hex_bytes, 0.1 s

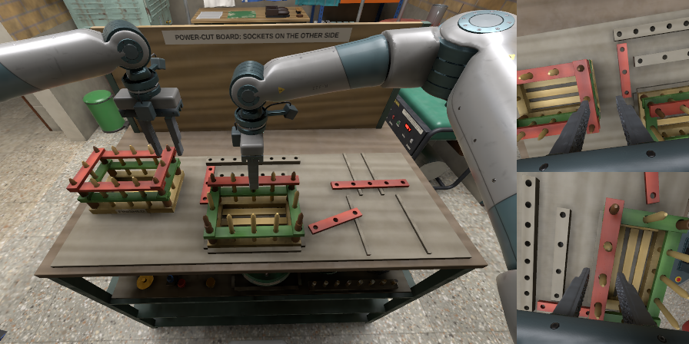R -16 453 406, 0 100 0, 2 0 -100, 46. L -245 398 456, 0 100 0, 100 0 2, 46. Base. Camera 594, -1 73 68, 100 1 0

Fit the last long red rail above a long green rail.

8C97DF73B800800800A4F8288888E9800800800A3D800800800
